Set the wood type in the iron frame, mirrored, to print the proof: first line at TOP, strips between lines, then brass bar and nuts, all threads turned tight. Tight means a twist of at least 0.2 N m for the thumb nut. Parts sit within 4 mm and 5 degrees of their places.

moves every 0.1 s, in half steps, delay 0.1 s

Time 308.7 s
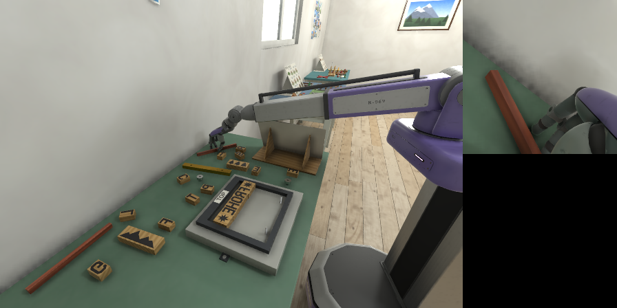C529 R480630505500600500415500552016t517535620i523579624m504552623r492529566l483531557e528574482

Rt495511496m501486492r500500497
Rm503484491
hold
Rt493511496m499487494
hold
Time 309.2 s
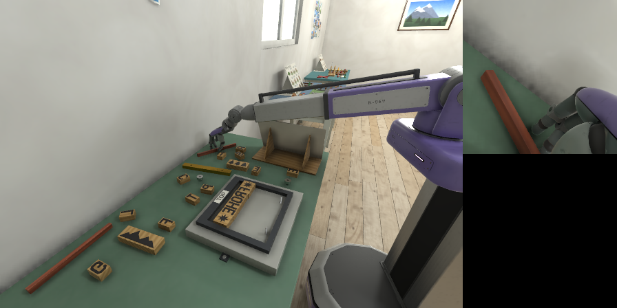C529 R480630505500600500415500552017t517534621i523579624m506552624r492528565l483531557e528574482

hold
Rm500485492
hold
hold
Rt493512495m499487493
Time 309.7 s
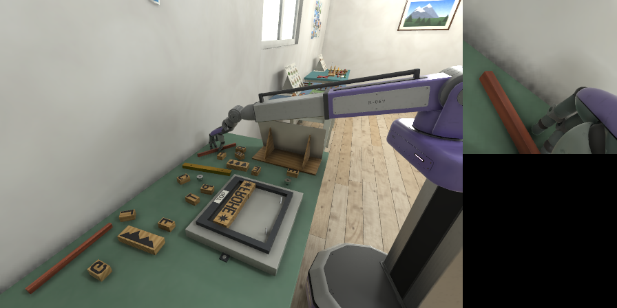C529 R480630505500600500415500552017t516534621i523579624m507553624r492528565l483531557e528574482

hold
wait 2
Rm499486492
hold
hold
Rt497515495m496489494
